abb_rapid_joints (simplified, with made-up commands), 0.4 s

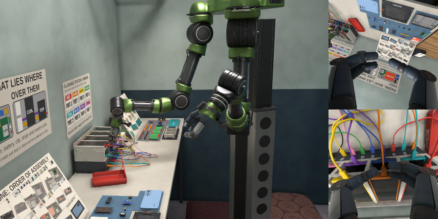R joints 4 13 82 -42 -98 -71, 562 -337 144, 19 -8 -98, 40 92 0, 20, tips 0 -19 129, 12 18 130, -12 19 130. L joints 55 3 131 27 -95 -136, 426 449 396, 56 -47 -68, 41 87 -26, 20, tips 0 19 129, 12 -18 130, -12 -18 131. Torso joints 779. Base. Camera 812 1474 735, -29 -93 -23, -95 30 -3
T_ROB_R: MoveAbsJ [4.1,13.1,82.4,-41.7,-97.6,-70.9], v10, fine, tool0;
T_ROB_R: g_MoveTo 20.0;
T_ROB_R: Set_thumb [0.0,-18.9,129.3];
T_ROB_R: Set_index [11.5,17.6,130.1];
T_ROB_R: Set_middle [-11.5,18.9,130.4];
T_ROB_L: MoveAbsJ [55.2,3.4,131.3,27.3,-94.8,-135.7], v10, fine, tool0;
T_ROB_L: g_MoveTo 20.2;
T_ROB_L: Set_thumb [0.0,19.2,129.4];
T_ROB_L: Set_index [11.5,-17.9,130.3];
T_ROB_L: Set_middle [-11.5,-18.3,130.5];
Set_torso [778.7];
Set_base [0.0,0.0,0.0];

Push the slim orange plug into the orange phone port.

T_ROB_R: MoveAbsJ [4.0,6.6,97.5,-43.3,-102.1,-75.8], v200, fine, tool0;
T_ROB_R: g_MoveTo 48.1;
T_ROB_R: Set_thumb [0.0,-36.7,134.4];
T_ROB_R: Set_index [11.5,35.6,135.1];
T_ROB_R: Set_middle [-11.5,34.9,135.0];
T_ROB_L: MoveAbsJ [55.4,3.4,131.4,27.4,-94.9,-135.8], v10, fine, tool0;
T_ROB_L: g_MoveTo 20.1;
T_ROB_L: Set_thumb [0.0,19.6,130.0];
T_ROB_L: Set_index [11.5,-18.4,130.2];
T_ROB_L: Set_middle [-11.5,-18.3,130.4];
Set_base [0.1,0.0,0.0];
